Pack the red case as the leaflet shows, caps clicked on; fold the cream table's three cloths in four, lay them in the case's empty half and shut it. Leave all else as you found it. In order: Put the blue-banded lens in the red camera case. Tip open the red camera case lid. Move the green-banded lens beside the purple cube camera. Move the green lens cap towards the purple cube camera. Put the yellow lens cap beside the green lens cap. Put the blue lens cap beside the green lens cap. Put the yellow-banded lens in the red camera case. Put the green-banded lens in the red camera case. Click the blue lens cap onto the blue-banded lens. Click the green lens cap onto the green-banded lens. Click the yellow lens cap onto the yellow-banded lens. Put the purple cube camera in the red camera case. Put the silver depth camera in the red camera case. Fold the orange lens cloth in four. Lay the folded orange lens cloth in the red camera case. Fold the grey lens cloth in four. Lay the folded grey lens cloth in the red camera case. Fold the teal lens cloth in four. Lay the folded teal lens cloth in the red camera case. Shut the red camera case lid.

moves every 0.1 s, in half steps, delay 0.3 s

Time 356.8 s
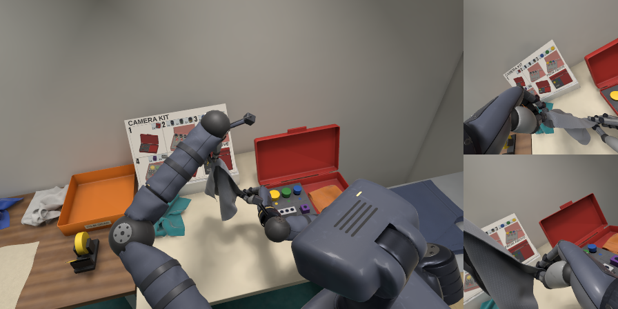C540 R496694428427543552552486584000t514541624i521549625m502548626r488547622l472549609e592703399 L476648424500600500541500409000t517453622i526443626m504447624r487451622l473449609e437631345

hold
hold
hold
hold
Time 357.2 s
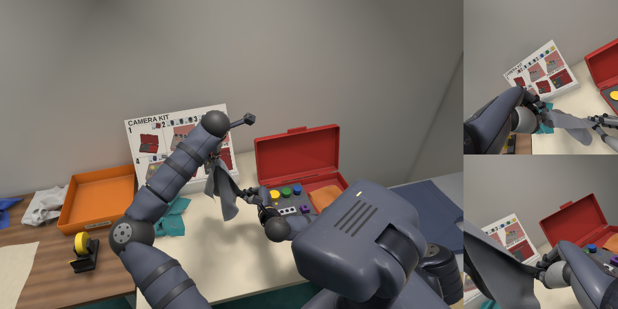C540 R497694428427543552552486584000t514541624i521549625m502548626r488547622l472549609e592703399 L476648424500600500541500409000t517453622i526443626m504447624r487451622l473449609e437631345

hold
hold
hold
hold
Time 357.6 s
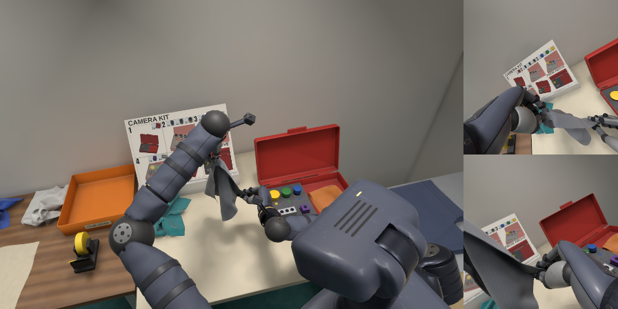C540 R497694428427543552552486584000t514541624i521549625m502548626r488547622l472549609e592703399 L476648424500600500541500409000t517453622i526443626m504447624r487451622l473449609e437631345

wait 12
Lm501507497
hold
hold
hold
hold
hold
hold
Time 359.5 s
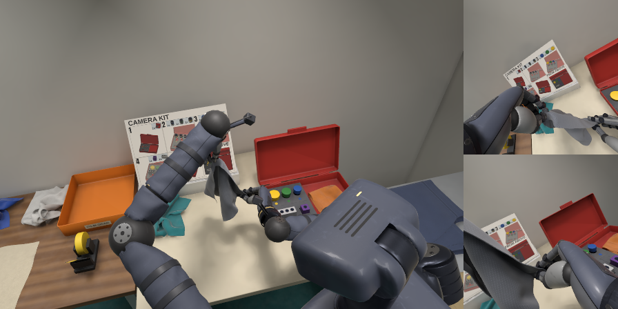C540 R497694428427543552552486584000t514541624i521549625m502548626r488547622l472549609e592703399 L476648424500600500541500409000t517453622i526443626m504447624r487451622l473449609e437631345

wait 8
R503496494500498496500 L496500493500502500500
R508494489500494491500e508486511 L492502486500504500500
R512490484497488486500 L488504477500508500500
R515486481497486481500 L484506470500510500500
R515484478498484479500 L483508468500508500500
R515484476498484479500 L483510468500508500500
R513486477498484479500 L486510469500510500500
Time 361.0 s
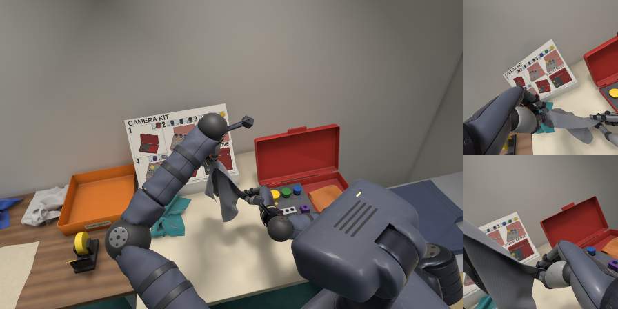C540 R498693426427548549547484587000t514541624i521549625m502548626r488547622l472549609e594701401 L474649422500600500538500408000t517453622i526443626m504447624r487451622l473449609e435632342

R513484477498484479500 L486510469500510500500
R514484479496484480500 L486512469500510500500
R513484477496484480500 L486514469500510500500
R510484476498484479500e501468515 L488514470497508499500e477508469
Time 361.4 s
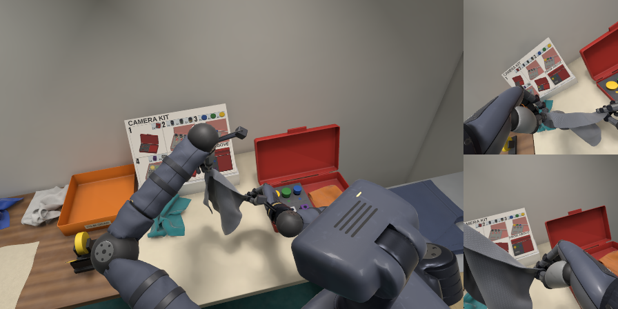C540 R501690421431560539534479592000t514541624i522550625m502548626r488547622l472549609e596697404 L471651415500600500532500405000t517453622i526443626m504447624r487451622l473449609e429635337

R510484476498484479500 L488514470497508499500
R510484476498484479500 L488514470500510500500
R511484478496484480500 L488518470500510500500
R508482477496484480500 L488518470500508500500
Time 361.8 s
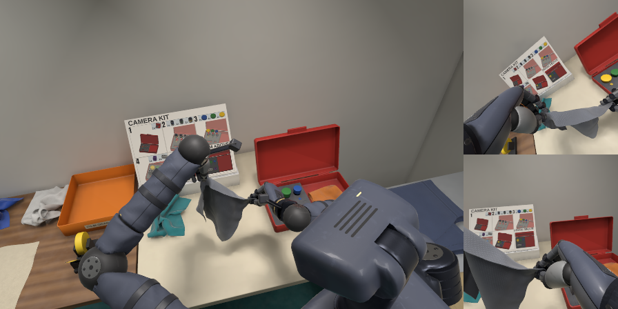C540 R504687415438573529517477596000t514542624i522550625m502548626r488547622l472549609e598690407 L467654407500600500525500403000t517453622i526443626m504447624r487451622l473449609e422638329

R508484477498484479500 L489518472500508500500
R507484476498484479500 L491520471500510500500
R505484475498484479500e487458514 L493520470499510498500
R505484475498484479500e491442516 L493522470499510498500
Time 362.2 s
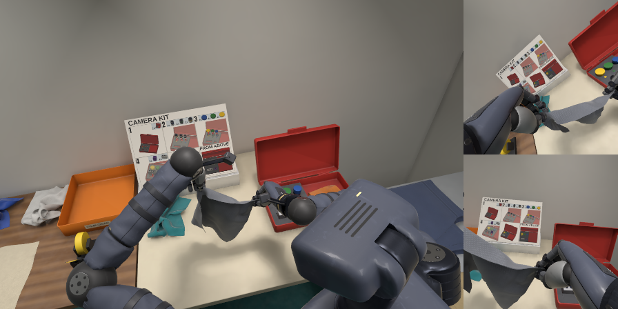C540 R507684410447582520502477597000t514542624i522550625m502548626r488547622l472549609e596685409 L465658401500600500518500402000t517453622i526443626m504447624r487451622l473449609e418642322

R505486475497484477500e493436517 L491522471500508500500
R503486476495484478500e494436514 L493522470500508500500
R503486476496484480500e491440509 L496524471500510500500
R503486476498484479500e493438508 L497524472498510501500
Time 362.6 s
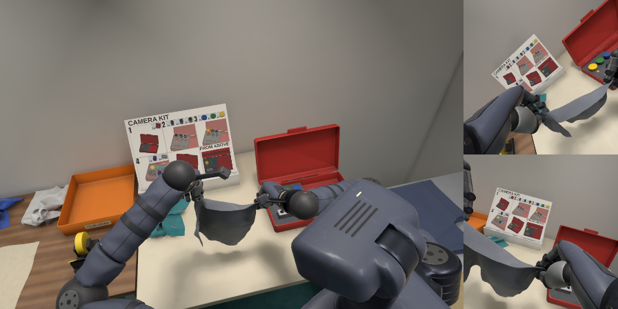C540 R509681404459590513487480597000t514542624i522550625m502548626r488547622l472549609e594674413 L463662395500600500511500401000t517453622i526443626m504447624r487451622l473449609e414646315

R502486474498484479500e492436506 L497524472498510501500
R499486473496484480500e488436502 L497526472500510500500
R499486473496484480500e488438499 L497526472500508500500
R497486474498484479500e485438497 L498526471500508500500
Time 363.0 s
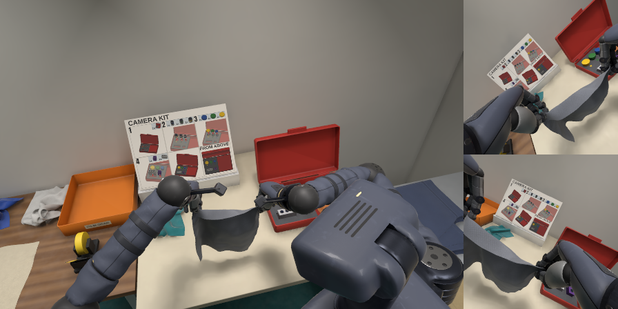C540 R510678399473596507473485595000t514542624i522550625m502548626r488547622l472549609e593660415 L462667388500600500504500400000t517453622i526443626m504447624r487451622l473449609e412649308

R497488474498484479500e484442495 L498526471499510498500
R498488476497486481500e487444493 L499524473499508498500
R498490479496488484500e491446491 L499522478500508500500
R499492485498490488500e491460491 L500518484
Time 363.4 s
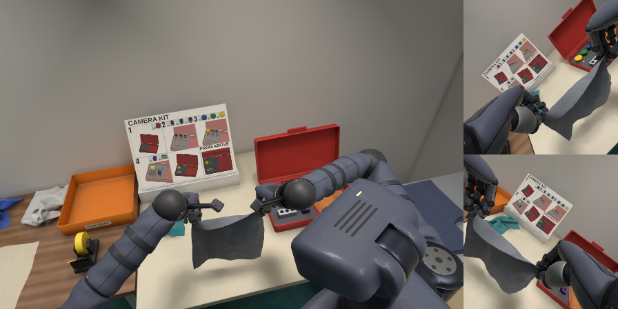C540 R510676393488599503460493591000t514542624i522550625m502548626r488547622l472549609e589647414 L461673382500600500497500400000t517453622i526443626m504447624r487451622l473449609e410652300

R499494489500492491500e492472493 L502510490500504500500
Re498484496 L502504495
R501500497499500498500
L500500500
